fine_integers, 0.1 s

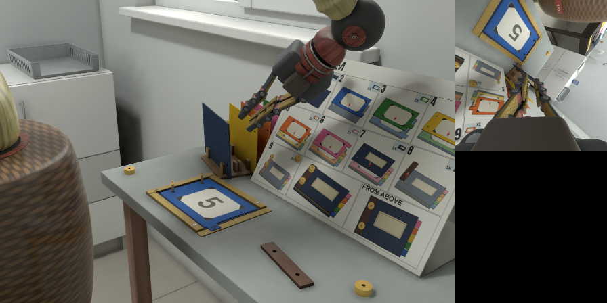R 513 -129 165, -14 72 -68, -57 50 65, 13. Base. Camera -108 -814 452, 59 72 -37, 77 -63 0
51343,-12877,16546,-9234,26152,12038,1300,0,0,0

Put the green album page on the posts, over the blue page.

52504,-10707,17785,-11257,26218,10462,1300,-5,1,0
